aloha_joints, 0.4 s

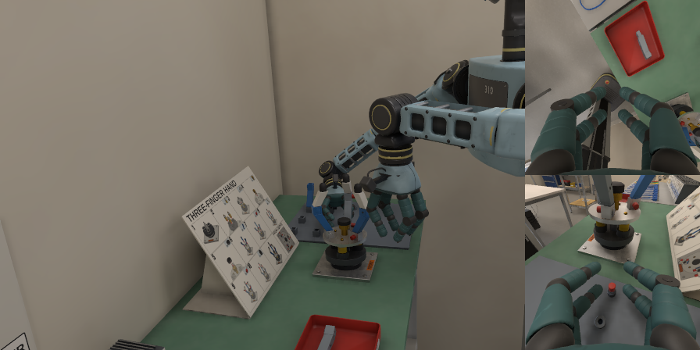R joints 39 56 -72 48 150 -82 -40, 424 -330 69, 2 89 -45, 100 0 4, 29, tips 19 -23 131, 19 23 131, -19 23 131, -19 -22 131. L joints 98 71 -93 127 -85 92 5, 384 249 290, 0 0 -100, 64 -77 0, 17, tips 19 17 131, 19 -16 131, -19 -16 131, -19 16 131. Torso joints 845. Base. Camera 585 1074 674, 5 -95 -29, -100 -2 -10
[1.703, 1.235, -1.616, 2.209, -1.490, 1.604, 0.095, 0.15, 0.019, 0.017, 0.131, 0.019, -0.016, 0.131, -0.019, -0.016, 0.131, -0.019, 0.016, 0.131, 0.684, 0.980, -1.261, 0.834, 2.614, -1.431, -0.697, 0.26, 0.019, -0.023, 0.131, 0.019, 0.023, 0.131, -0.019, 0.023, 0.131, -0.019, -0.022, 0.131, 0.845, 0.000, 0.000, 0.000]

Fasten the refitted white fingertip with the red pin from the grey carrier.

[1.703, 1.235, -1.616, 2.209, -1.490, 1.604, 0.095, 0.15, 0.019, 0.017, 0.131, 0.019, -0.016, 0.131, -0.019, -0.017, 0.131, -0.019, 0.016, 0.131, 0.685, 0.981, -1.261, 0.841, 2.612, -1.426, -0.693, 0.26, 0.019, -0.024, 0.131, 0.019, 0.022, 0.131, -0.019, 0.023, 0.131, -0.019, -0.022, 0.131, 0.845, 0.000, 0.000, 0.000]
